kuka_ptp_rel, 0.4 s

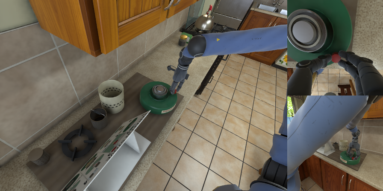R joints 149 38 -142 112 -66 37 -132, 685 -318 101, 0 0 -100, 23 -97 0, 18, tips 0 -21 176, 15 20 178, -15 20 178. Torso joints 436. Camera 371 279 739, 46 -47 -75, -64 -76 8

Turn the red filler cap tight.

PTP_REL {A1 -2.35, A2 1.72, A3 3.90, A4 -0.62, A5 -3.80, A6 -0.97, A7 40.53}
GRIP(3.4)
